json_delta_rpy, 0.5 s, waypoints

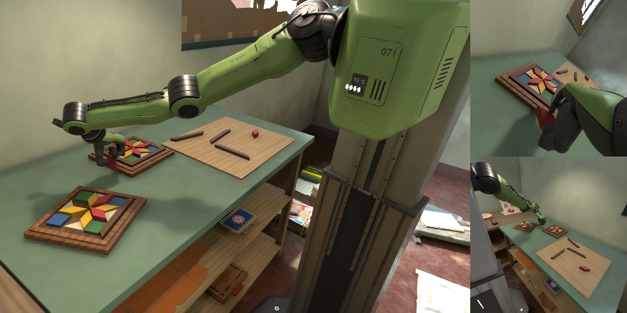R 363 -630 69, -3 -5 -100, -93 -37 4, 13, tips 18 27 107, 18 65 108, 6 45 64, -11 42 57. Base. Camera 693 223 572, -64 -61 -47, -72 69 9

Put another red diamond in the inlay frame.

{"arm": {"position": {"x": -0.6, "y": -0.6, "z": -0.4}, "grip": 0.00, "thumb": {"thumb_x": 0.2, "thumb_y": 2.6, "thumb_z": -1.7}, "index": {"index_x": 0.7, "index_y": -4.7, "index_z": -1.8}, "middle": {"middle_x": 0.0, "middle_y": 0.1, "middle_z": 0.0}, "ring": {"ring_x": 0.0, "ring_y": 0.0, "ring_z": -0.1}}, "base": {"forward": 0.0, "left": 0.0, "turn_left": 12.1}}
